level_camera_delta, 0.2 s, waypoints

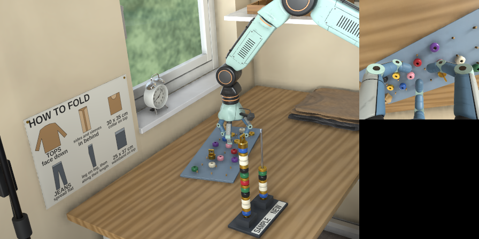R 116 754 1498, 0 100 -1, -98 0 -19, 34, tips 0 -25 132, 22 13 133, -22 13 133. Base. Camera 817, -4 40 92, 99 10 0

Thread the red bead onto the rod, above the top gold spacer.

R499510505501500501500t500499501i500499500m500500500 B500500500
